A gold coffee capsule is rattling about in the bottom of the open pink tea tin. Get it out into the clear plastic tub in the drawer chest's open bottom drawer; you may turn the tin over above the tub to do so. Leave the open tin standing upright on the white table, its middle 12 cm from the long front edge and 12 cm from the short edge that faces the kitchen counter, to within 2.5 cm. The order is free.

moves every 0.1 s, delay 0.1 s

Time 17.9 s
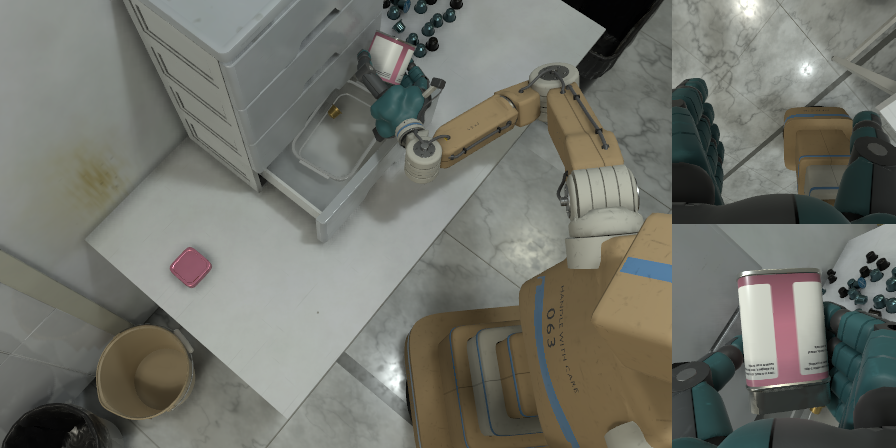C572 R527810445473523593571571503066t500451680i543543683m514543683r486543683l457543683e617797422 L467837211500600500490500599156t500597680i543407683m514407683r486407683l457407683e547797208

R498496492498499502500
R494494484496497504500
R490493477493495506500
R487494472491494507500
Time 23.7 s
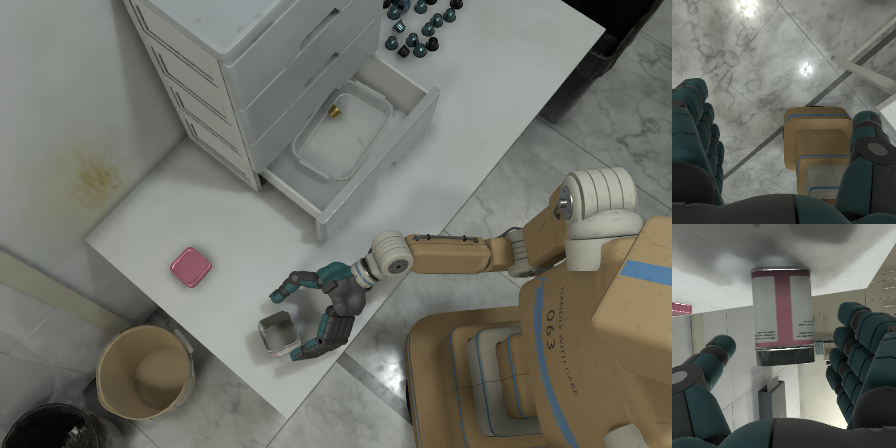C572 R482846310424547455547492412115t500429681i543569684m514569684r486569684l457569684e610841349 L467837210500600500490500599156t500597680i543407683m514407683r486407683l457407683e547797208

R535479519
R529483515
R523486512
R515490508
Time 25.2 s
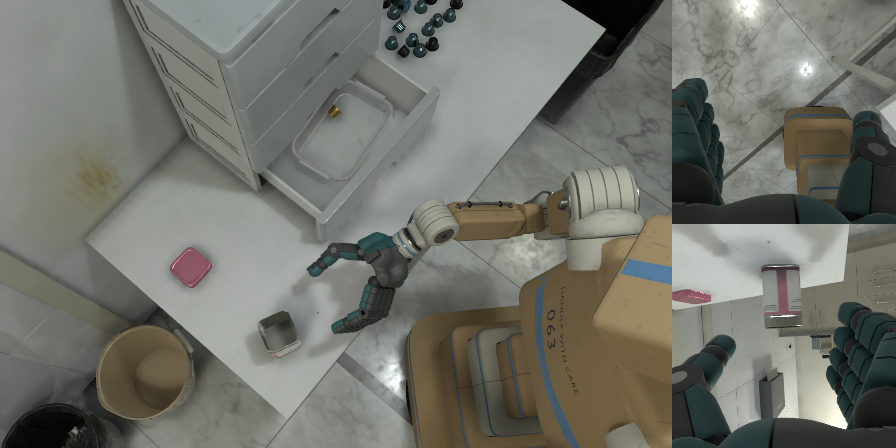C572 R501834322424547454548492413115t500428681i543569684m514569684r486569684l457569684e625838367 L467837211500600500490500599156t500597680i543407683m514407683r486407683l457407683e547797208

done
